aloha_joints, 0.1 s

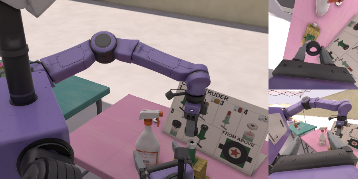R joints 142 123 42 138 127 72 -91, 335 -192 366, 14 99 -7, 99 -13 8, 94. L joints 111 4 56 61 99 90 154, 594 29 223, -1 0 -100, 70 72 0, 46. Torso joints 738. Base. Camera 44 -737 875, 34 81 -47, 92 -39 0
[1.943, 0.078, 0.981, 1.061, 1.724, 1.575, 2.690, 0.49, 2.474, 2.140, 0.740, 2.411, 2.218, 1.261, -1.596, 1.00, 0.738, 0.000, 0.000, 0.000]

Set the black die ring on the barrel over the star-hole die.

[1.921, 0.048, 0.993, 1.055, 1.723, 1.548, 2.749, 0.38, 2.475, 2.139, 0.740, 2.413, 2.218, 1.258, -1.594, 1.00, 0.738, 0.000, 0.000, 0.000]
